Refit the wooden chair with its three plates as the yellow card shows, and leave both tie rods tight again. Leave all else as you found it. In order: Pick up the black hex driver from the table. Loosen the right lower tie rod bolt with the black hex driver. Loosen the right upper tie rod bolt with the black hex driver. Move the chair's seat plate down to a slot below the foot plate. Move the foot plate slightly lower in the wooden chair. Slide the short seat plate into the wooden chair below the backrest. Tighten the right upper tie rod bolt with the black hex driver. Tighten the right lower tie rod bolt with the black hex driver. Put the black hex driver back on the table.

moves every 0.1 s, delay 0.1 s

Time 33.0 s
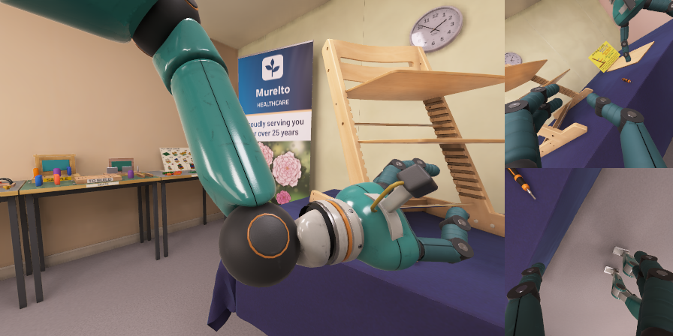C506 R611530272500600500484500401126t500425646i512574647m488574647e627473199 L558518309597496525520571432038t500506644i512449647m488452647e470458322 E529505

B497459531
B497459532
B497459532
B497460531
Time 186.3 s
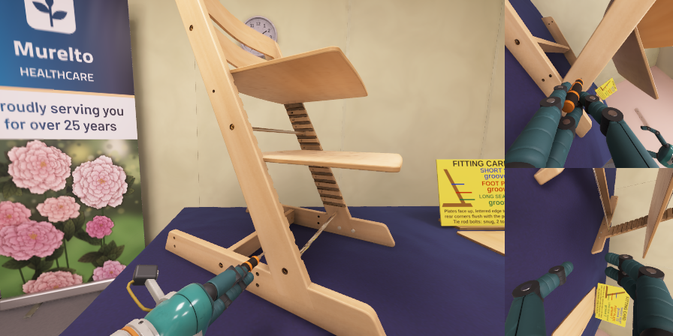C507 R605536312482550585489413548046t500468645i512531647m488532646e639481196 L496548324556502583549419469000t500492648i512465658m488487657e394531254 E505507

L497490502518500526500t500471476
L497490503518500526500t500470476m500484501
L496491503518500526500t500469474
L495491503518501525500t500468474m500479501e497481513
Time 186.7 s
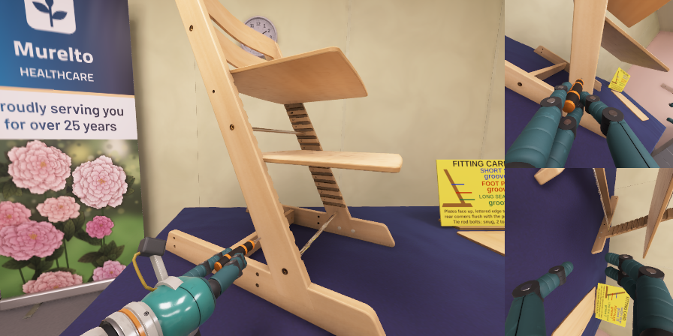C507 R605536312482550585489413549046t500468645i512531647m488532646e639481196 L495544325555501584575455451000t500493648i512466658m488487657e392524259 E505507

L494491504518501525500t500470476m500484501e496479513
L494491505518500526500t500468474m500479501
L493491506518500526500m500484501
L492491506518500526500t500470476m500479501
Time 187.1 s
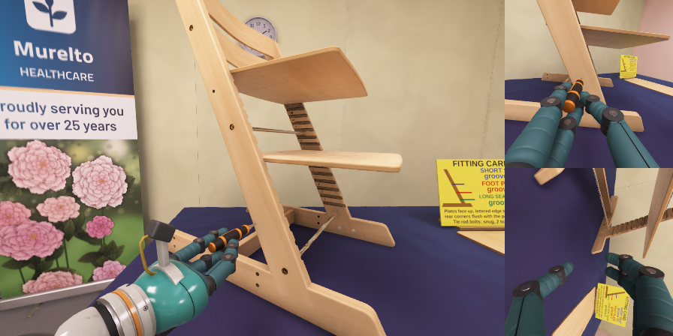C507 R605536312482550585489413549046t500468645i512531647m488532646e639481196 L492540326555499584584501445000t500493648i512466658m488487657e391516265 E505507

L491491506518500526500m500484501
L491490506518500526500t500468474m500479501
L491489507518500525500m500484501e496477507
L490489507518500525500t500470476m500479501
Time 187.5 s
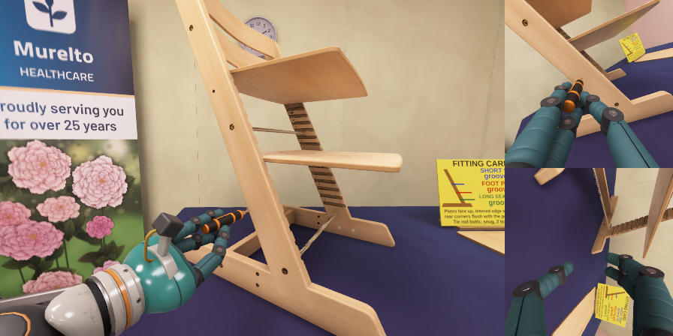C507 R605536312482550585489413549046t500468645i512531647m488532646e639481196 L488536329556498583574548452000t500493648i512466658m488487657e388507267 E505507

L489489508518500526500t500468474m500484501
L488489508517500526500m500479501
L489487508517500526500t500470476m500484501
L489486508518500526500m500479501
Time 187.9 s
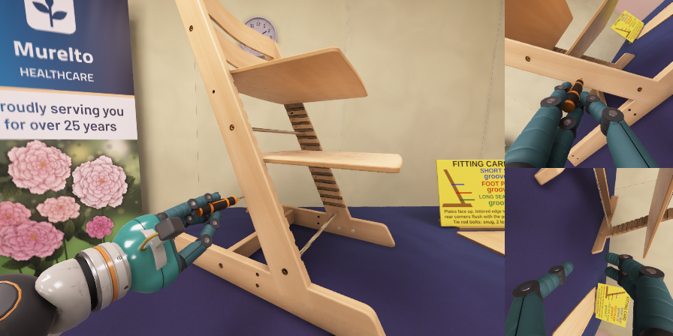C507 R605536311482550585489413549046t500468645i512531647m488532646e639481196 L484531332556498583548583470000t500493648i512466658m488487657e386498269 E505507

L488485509518500525500t500468474m500484501
L487484509518500525500m500479501e495474501
L488483509518500526500t500470476m500484501
L488482509518500526500t500468474m500479501
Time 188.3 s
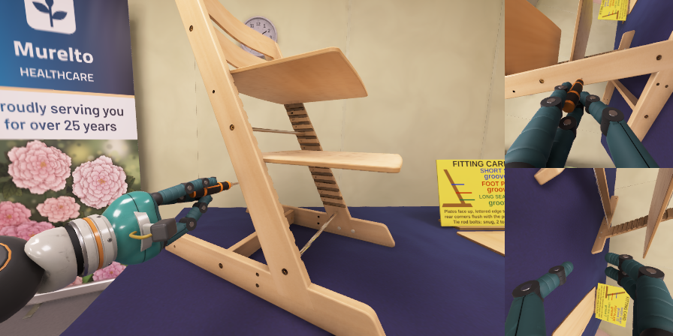C507 R605536312482550585489413549046t500468645i512531647m488532646e639481196 L478525336557497582512599495000t500493648i512466658m488487657e384487270 E505507

L488482508518500526500m500484501
L488481508518500526500t500470476m500479501
L489480508517500525500m500484501
L489479508517500525500t500468474m500479501
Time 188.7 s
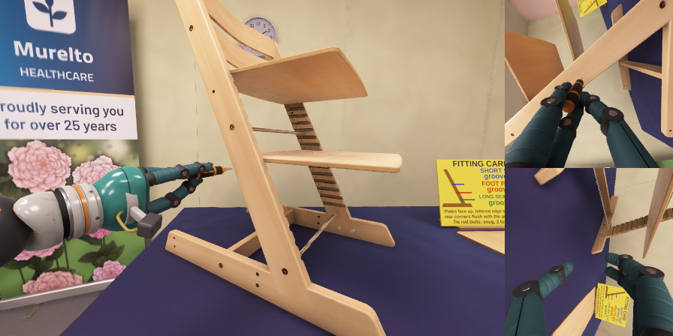C507 R605536312482550585489413549046t500468645i512531647m488532646e639481196 L473517339559498581472593523000t500493648i512466658m488487657e381477268 E505507

L489479507518500526500m500484501
L490478507518500526500t500470476m500479501e498477494
L491478507518500525500t500468474m500484501e499477494
L491477507518500525500m500479501
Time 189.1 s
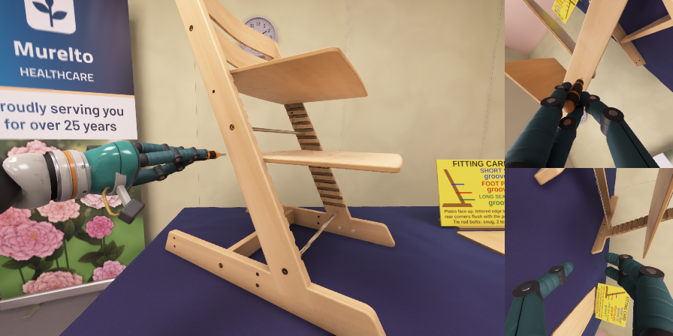C507 R605536311482550585489413549046t500468645i512531647m488532646e639481196 L469508343559499580440567545000t500493648i512466658m488487657e379467265 E505507

L492477506518500526500t500470476m500484501
L492477505518499526500m500479501
L494477505517500524500t500468474m500484501
L497481507514500521500m500479501
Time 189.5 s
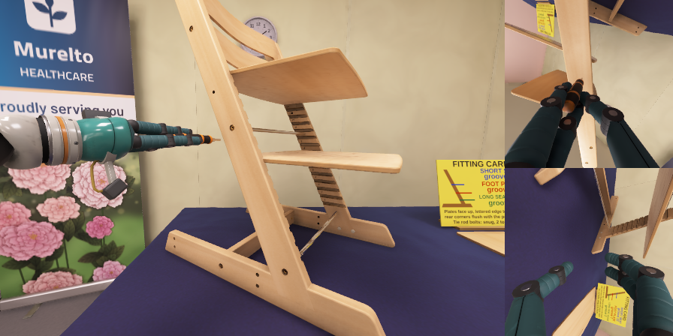C507 R605536311482550585489413549046t500468645i512531647m488532646e639482196 L465498345559500580422525558000t500493648i512466658m488487657e378459261 E505507

L501485510512500517500t500470476m500484501
L504490511508500511500t500468474m500479501
L505494511504500506500m500484501
L505497508t500470476m500479501
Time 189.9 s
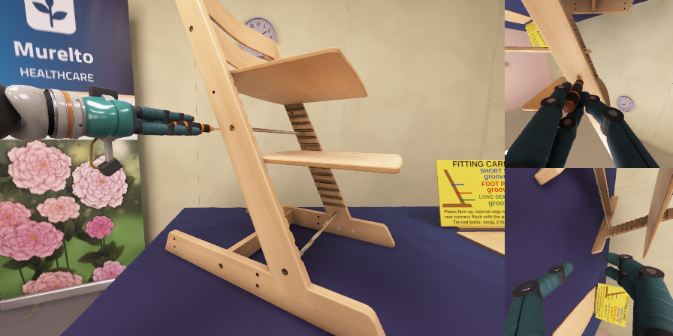C507 R605536311482550585489413549046t500468645i512531647m488532646e639482196 L465491349560501580420494560000t500493648i512466658m488487657e380454261 E505507

L504499506m500484501
Lt500468474m500479501
Lm500484501
Lt500470476m500479501
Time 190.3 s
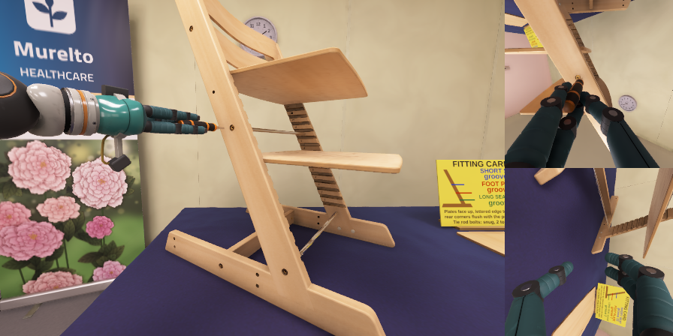C507 R605536312482550585489413549046t500468645i512531647m488532646e639482196 L467491352560501580420491560000t500493648i512466658m488487657e381453263 E505507

Lt500468474m500484501
L500500500m500479501
L502500501501500500500t500470476m500484501
L504501501m500479501
L507502502500501500500t500468474m500484501
L508502502500502500500m500479501
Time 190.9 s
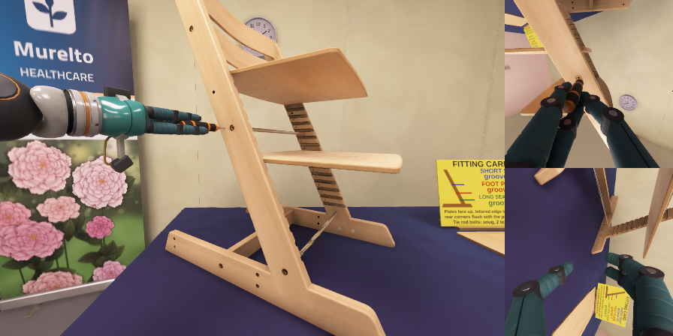C507 R605536311482550585489413549046t500468645i512531647m488532646e639482196 L467491352560500580420491559000t500493648i512466658m488487657e382454264 E505507

L507501502t500470476m500484501
L506500503t500468474m500479501
L504499502m500484501
L502499501t500470476m500479501
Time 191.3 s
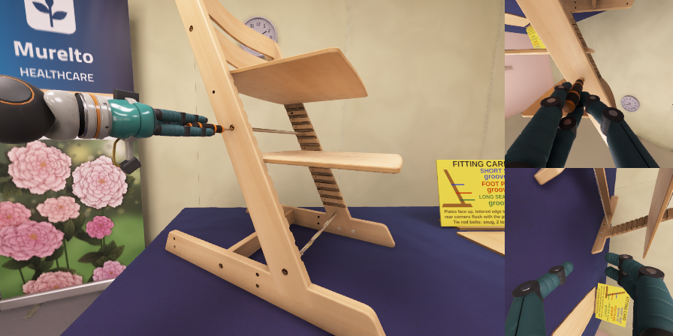C507 R605536312482550585489413549046t500468645i512531647m488532646e639482196 L470492353561501579421491561000t500493648i512466658m488487657e384454266 E505507

Lm500484501
Lt500468474m500479501
Lm500484501
Lt500470476m500479501
Lt500468474m500484501
L500501499m500479501
L499503498t500470476m500484501
L499501499m500479501
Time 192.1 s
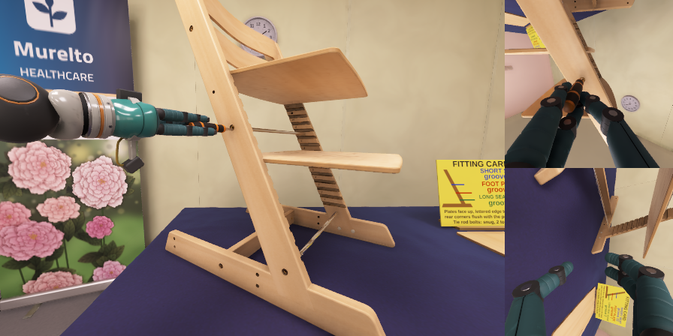C507 R605536312482550585489413549046t500468645i512531647m488532646e639482196 L471491353561500579421491561000t500493648i512466658m488487657e384454266 E505507

L499498500t500469474m500484501
L500497501t500468474m500479501
Lt500470476m500484501
L501499501t500468474m500479501
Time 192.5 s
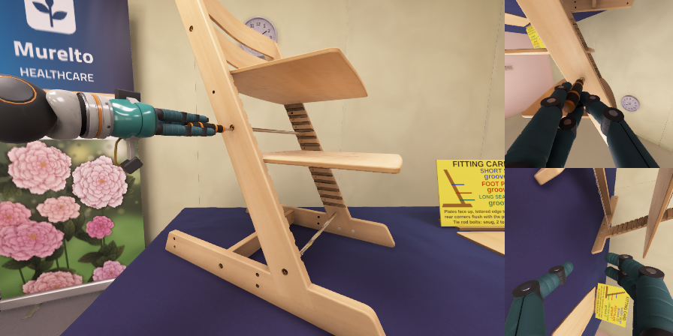C507 R605536312482550585489413549046t500468645i512531647m488532646e639482196 L471491353561501579421491561000t500493648i512466658m488487657e384454266 E505507

L501500502m500484501
Lt500470476m500479501
Lm500484501
Lt500468474m500479501
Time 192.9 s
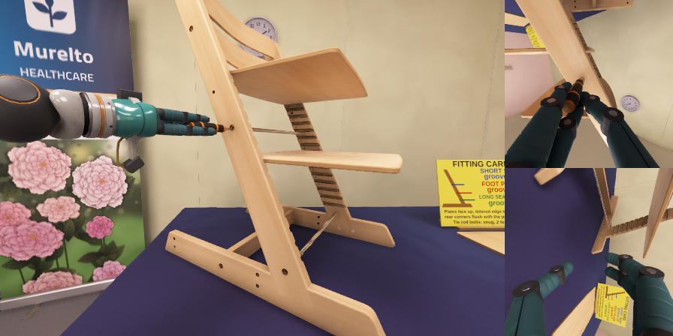C507 R605536312482550585489413549046t500468645i512531647m488532646e639482196 L471491354561501579421491561000t500493648i512466658m488487657e384454267 E505507

Lm500484501
Lt500470476m500479501
Lt500468474m500484501
Lm500479501
L500501499t500470476m500484501
L500502498m500479501
L499501499t500468474m500484501
L499498500m500479501
Lt500470476m500484501
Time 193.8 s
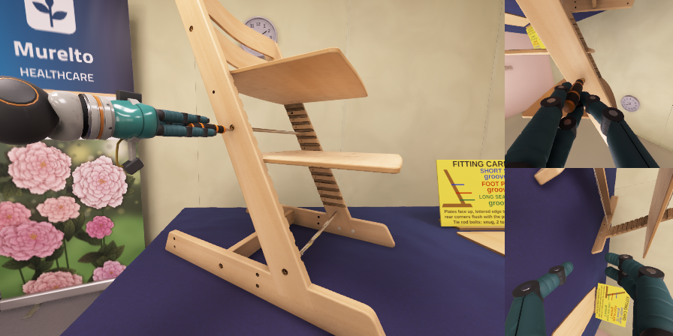C507 R605536311482550585489413549046t500468645i512531647m488532646e639482196 L471492353561501579421491561000t500493648i512466658m488487657e384454266 E505507

L501499501t500468474m500479501
L502500501m500484501
L502500502t500470476m500479501
Lm500484501
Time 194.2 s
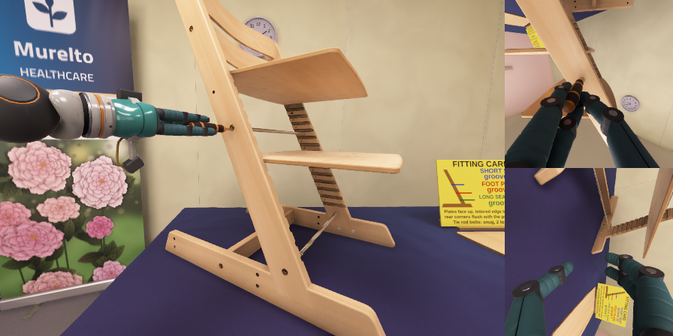C507 R605536311482550585489413549046t500468645i512531647m488532646e639482196 L471491354561501579421491561000t500493648i512466658m488487657e384454267 E505507

Lt500469474m500479501
Lt500468474m500484501
Lt500470476m500479501
Lt500468474m500484501
Lm500479501
L500500500t500470476m500484501
L500502499m500479501
L500503499t500469474m500484501
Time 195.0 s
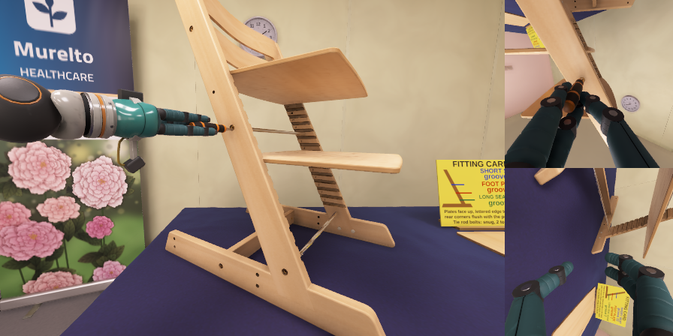C507 R605536312482550585489413549046t500468645i512531647m488532646e639482196 L471491354561500579421491561000t500493648i512466658m488487657e385454267 E505507

L500500499t500468474m500479501
L499498500t500470476m500484501
L499498500t500468474m500479501
L500498501m500484501
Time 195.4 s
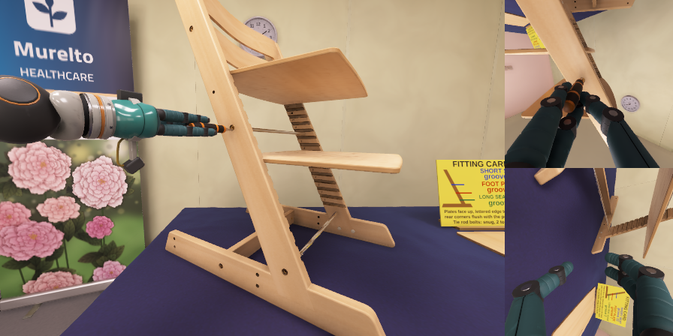C507 R605536312482550585489413549046t500468645i512531647m488532646e639482196 L471491354561501579421491561000t500493648i512466658m488487657e384454267 E505507

L501499501t500470476m500479501
L502500502m500484501
Lt500468474m500479501
Lm500484501
Lt500470476m500479501
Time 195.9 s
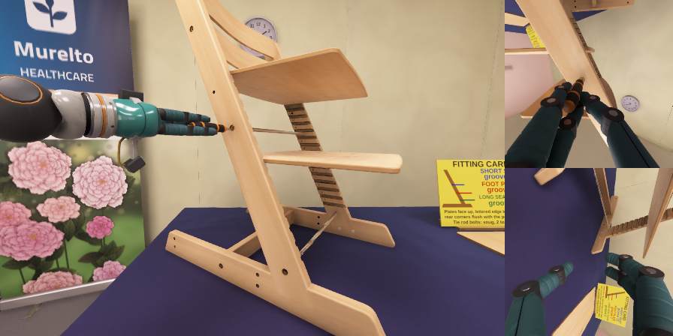C507 R605536312482550585489413549046t500468645i512531647m488532646e639482196 L471491354561500579421491561000t500493648i512466658m488487657e385454267 E505507

Lt500468474m500484501
Lm500479501
Lt500470476m500484501
Lm500479501
L500502500t500468474m500484501
L500503498m500479501
L500501499t500470476m500484501
L499498500t500468474m500479501
Lm500484501
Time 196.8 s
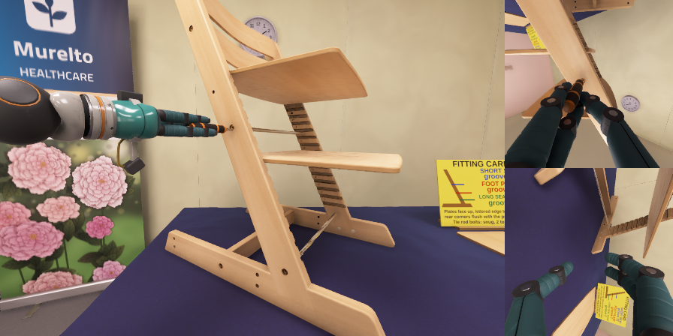C507 R605536312482550585489413549046t500468645i512531647m488532646e639482196 L471492353561500579421491561000t500493648i512466658m488487657e384454267 E505507

Lt500470476m500479501
L501499501m500484501
L502499502t500468474m500479501
Lm500484501
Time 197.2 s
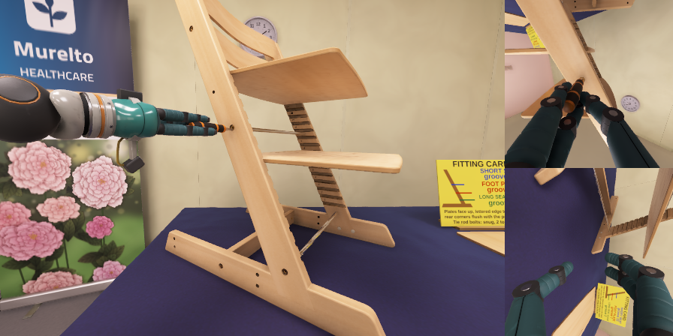C507 R605536312482550585489413549046t500468645i512531647m488532646e639482196 L471491354561501579421491561000t500493648i512466658m488487657e384454267 E505507

Lt500470476m500479501
Lt500468474m500484501
Lm500479501
Lt500470476m500484501
Lm500479501
Lt500468474m500484501
L502500502m500479501
L502500503t500470476m500484501
Lt500468474m500479501
Lm500484501
Lt500470476m500479501
Lm500484501
Lt500469474m500479501
Lt500468474m500484501
L502500503500500499500t500470476m500479501
L502502503497500495500t500469475m500484501
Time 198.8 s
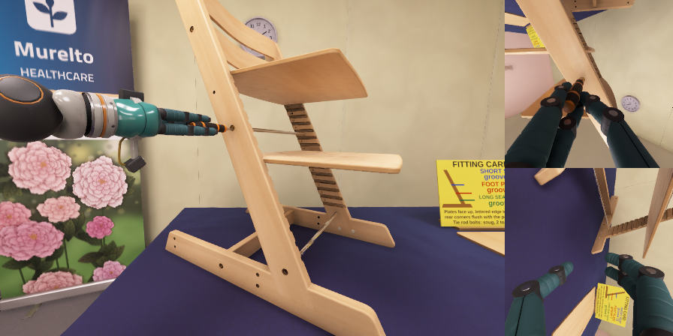C507 R605536312482550585489413549046t500468645i512531647m488532646e639482196 L471491354561501579421491561000t500493648i512466658m488487657e385454267 E505507

L502504503494500491500t500468474m500479501
L502504503493500490500t500470476m500484501
L503503502493500491500t500468474m500479501
L503502502496500494500m500484501
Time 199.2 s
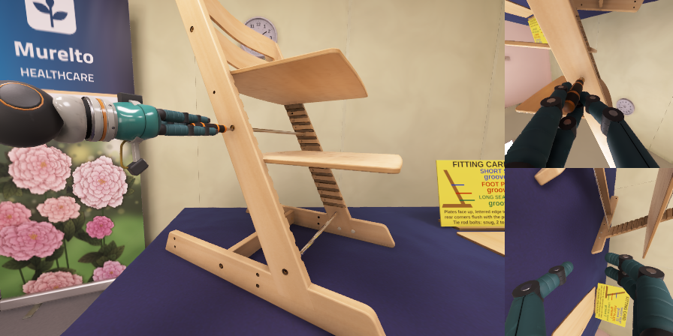C507 R605536312482550585489413549046t500468645i512531647m488532646e639482196 L471492354562500579421504562000t500493648i512466658m488487657e384457267 E505507

Lt500470476m500479501
L502500503t500469474m500484501
Lt500468474m500479501
Lt500470476m500484501
L502500502499499499500t500469475m500479501
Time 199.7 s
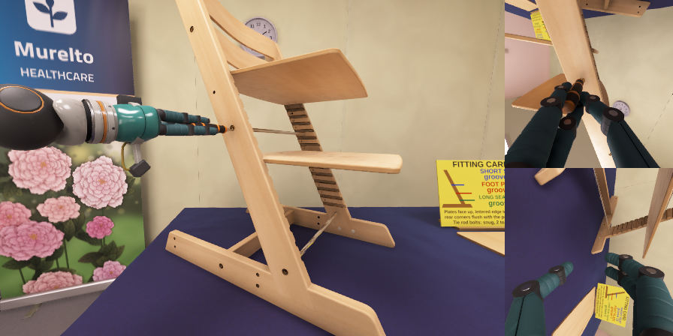C507 R605536312482550585489413549046t500468645i512531647m488532646e639482196 L471493354562499578422510562000t500493648i512466658m488487657e384458267 E505507

L503502502497499495500t500470476m500484501
L503504503494500492500t500468474m500479501
L502504503493500490500m500484501
L503503502493500490500t500470476m500479501
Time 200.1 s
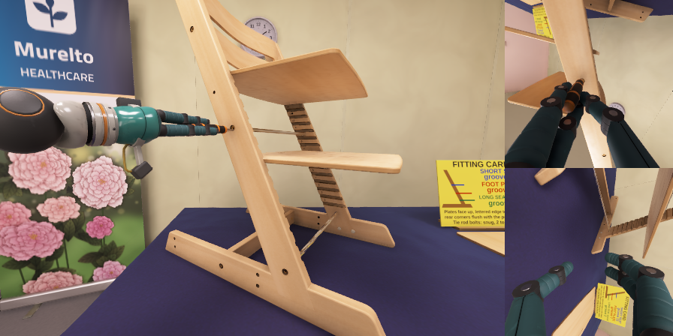C507 R605536312482550585489413549046t500468645i512531647m488532646e639482196 L471493354562499579423520561000t500493648i512466658m488487657e384459268 E505507

L503502502495499494500t500468474m500484501
Lm500479501
Lt500470476m500484501
L502501503500500500500t500469475m500479501
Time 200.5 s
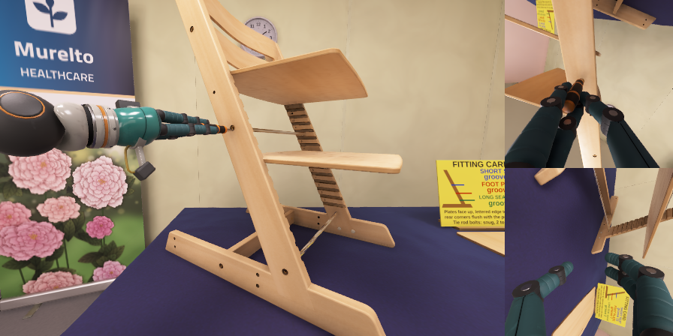C507 R605536312482550585489413549046t500468645i512531647m488532646e639482196 L471494354561498579425529559000t500493648i512466658m488487657e383460268 E505507

Lt500468474m500484501
Lt500470476m500479501
L503500502499500499500t500469475m500484501e503497503
L503502502497500496500t500470476m500479501
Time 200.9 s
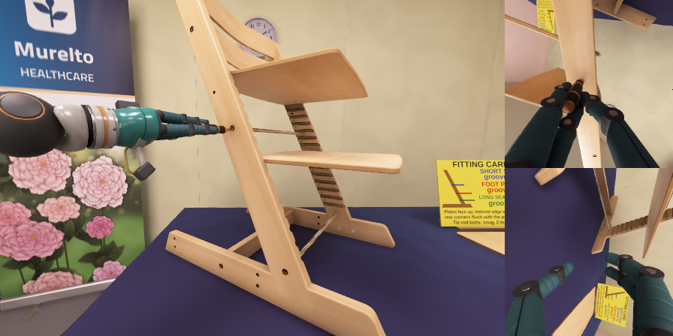C507 R605536312482550585489413549046t500468645i512531647m488532646e639482196 L471494354561498579425529559000t500493648i512466658m488487657e383460268 E505507

L503504502494500492500m500484501
L503503502493500490500t500468474m500479501
L503503502493500490500t500470476m500484501
L503502502495500494500m500479501
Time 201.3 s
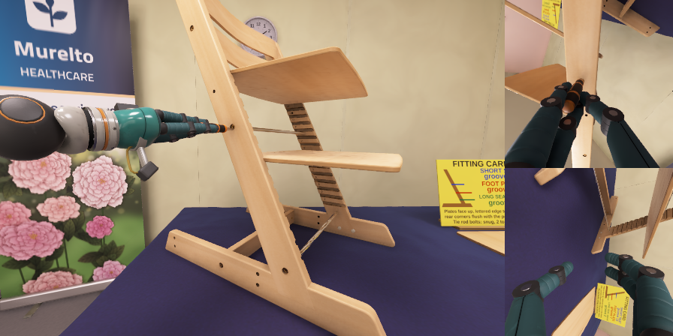C507 R605536312482550585489413549046t500468645i512531647m488532646e639481196 L472494354561497579429542557000t500493648i512466658m488487657e383461268 E505507

L503501502t500468474m500484501
Lt500470476m500479501
Lt500468474m500484501
L503501502499500500500m500479501
L503502502496500496500t500470476m500484501
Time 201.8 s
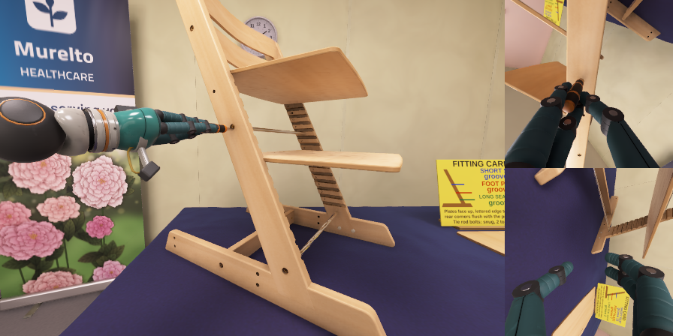C507 R605536312482550585489413549046t500468645i512531647m488532646e639481196 L472495354561497579431547555000t500493648i512466658m488487657e383462268 E505507

L504503502494500492500t500468474m500479501
L504504501493500490500m500484501
L504503501493500490500t500470476m500479501
L504502502495500494500t500469475m500484501
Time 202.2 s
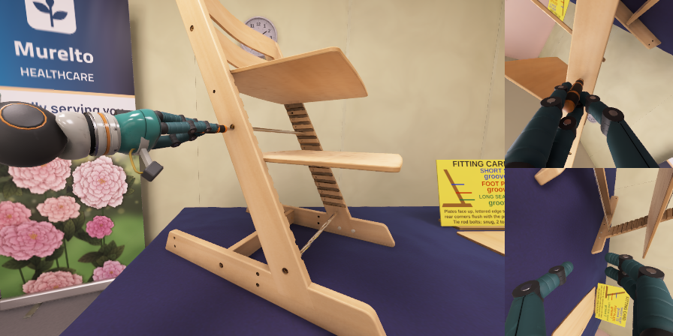C507 R605536312482550585489413549046t500468645i512531647m488532646e639481196 L472496354561496579437559551000t500493648i512466658m488487657e383464268 E505507

Lt500468474m500479501
L503501502t500470476m500484501
Lt500469474m500479501
L503501502499500500500t500470476m500484501
L503502502496500496500m500479501
L504503502493500492500t500468474m500484501
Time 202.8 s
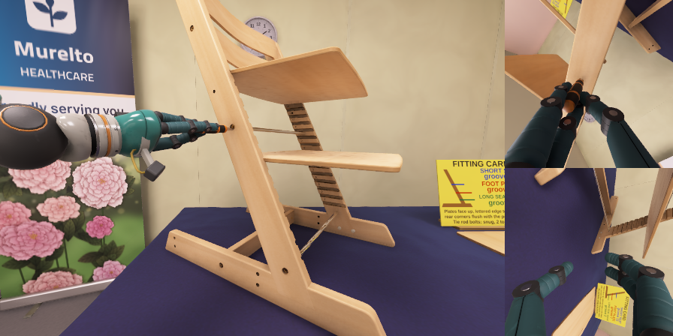C507 R605536312482550585489413549046t500468645i512531647m488532646e639481196 L472496354561496579440563549000t500493648i512466658m488487657e383465268 E505507

L504503501492500490500t500470476m500479501
L504503501493500491500t500468474m500484501
L504502502495500494500m500479501
Lt500470476m500484501
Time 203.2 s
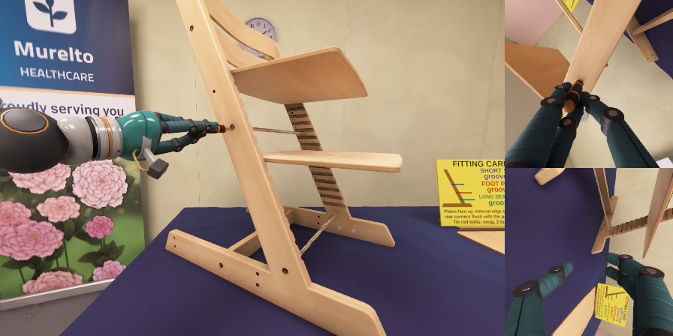C507 R605536312482550585489413549046t500468645i512531647m488532646e639481196 L473497353560495580449575543000t500493648i512466658m488487657e382467269 E505507

L503501502t500469475m500479501
Lt500470476m500484501
L503501502499500500500m500479501
L504502502496500497500t500468474m500484501
L504503501494500493500t500470476m500479501
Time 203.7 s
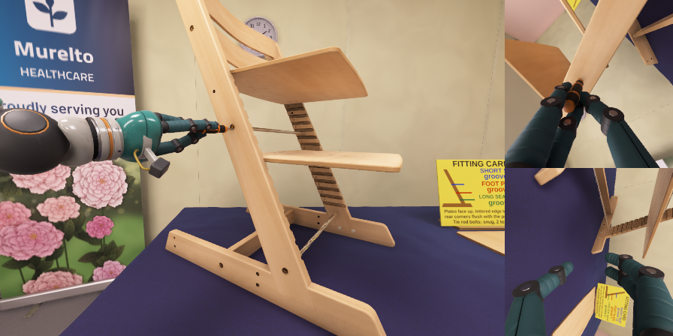C507 R605536312482550585489413549046t500468645i512531647m488532646e639481196 L473497353560495580451577541000t500493648i512466658m488487657e382467269 E505507

L505503501492500490500t500468474m500484501
L505503501492501490500m500479501
L504502502495501494500t500470476m500484501
Lt500469475m500479501
